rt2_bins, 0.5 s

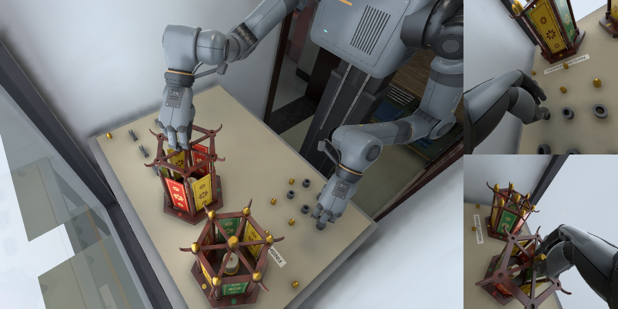R 663 -29 274, -2 0 -100, 76 65 -1, 12, tips 17 32 123, 25 60 124, 6 61 125, -14 42 57. L 422 274 86, -1 -1 -100, -90 -43 1, 13, tips 16 -32 123, 25 -62 124, 6 -62 125, -13 -40 66. Base. Camera 827 353 748, -39 -47 -79, -80 60 4

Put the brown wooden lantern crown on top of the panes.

0 132 134 122 127 127 126 254 128 128 128 128 128 128 128 128 128 128 128 128 128 128 128 128 128 128 219 128 128 128 128 128 128 128 128 128 128 128 128 128 128 128
